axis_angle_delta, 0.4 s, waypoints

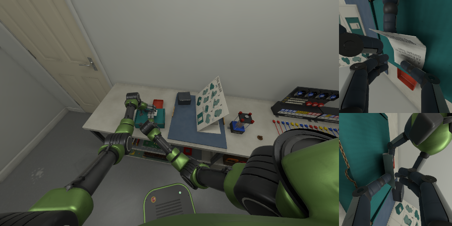R 661 8 123, 94 -16 -29, 29 -4 96, 16, tips 0 -18 145, 12 15 146, -12 15 146. L 729 -5 101, 5 -73 -69, 31 66 -68, 25, tips 0 19 144, 12 -23 147, -12 -23 147. Base. Head -12 52. Camera 104 -14 843, 60 -13 -79, -21 -98 0

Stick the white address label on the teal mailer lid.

right position: -0.1 0.0 0.0; rotation: -0.20 0.98 -0.02 0.1; gripper: 1.7; thumb: 0.0 0.0 0.1; index: 0.0 0.0 0.0; middle: 0.0 0.0 0.0
left position: -0.3 -0.1 -1.4; rotation: -0.23 0.96 -0.15 0.6; gripper: 5.2; thumb: 0.0 2.8 0.3; index: 0.0 0.0 0.0; middle: 0.0 -0.1 0.0
base: 0.0 0.0 0.0
head: 0.1 0.0
